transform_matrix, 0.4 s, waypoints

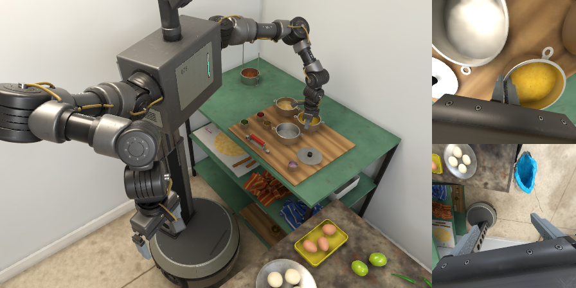R 373 -516 464, 0 0 -100, 0 -100 0, 110. L 428 512 53, 0 0 -100, -15 99 0, 4. Base. Camera 722 -780 1163, -40 60 -70, 85 52 -4
right matrix: 1.000 0.000 0.000 0.373 0.000 -1.000 0.000 -0.516 0.000 0.000 -1.000 0.464; gripper: 0.110
left matrix: -0.989 -0.145 -0.001 0.428 -0.145 0.989 0.000 0.512 0.001 0.000 -1.000 0.053; gripper: 0.004
base: 0.000 0.000 0.000

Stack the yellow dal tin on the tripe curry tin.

right matrix: 1.000 0.000 0.001 0.372 0.000 -1.000 0.000 -0.516 0.001 0.000 -1.000 0.464
left matrix: -0.994 -0.113 0.002 0.412 -0.113 0.994 0.004 0.520 -0.002 0.004 -1.000 0.115; gripper: 0.000
